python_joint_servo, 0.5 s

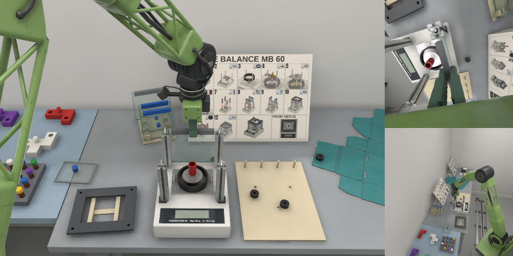R joints 3 26 112 0 42 54, 744 -40 183, -1 0 -100, 84 54 -1, 9. Torso joints 577. Base. Camera 141 -451 814, 64 44 -64, 56 -83 -1
arm.servo_j([0.057, 0.454, 1.956, -0.004, 0.737, 0.946])
arm.gripper.move(0.009)
torso.move(0.577)
base.move(0.000, 0.000, 0.000)

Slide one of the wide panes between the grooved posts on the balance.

arm.servo_j([0.057, 0.472, 1.972, -0.004, 0.702, 0.946])
arm.gripper.move(0.000)
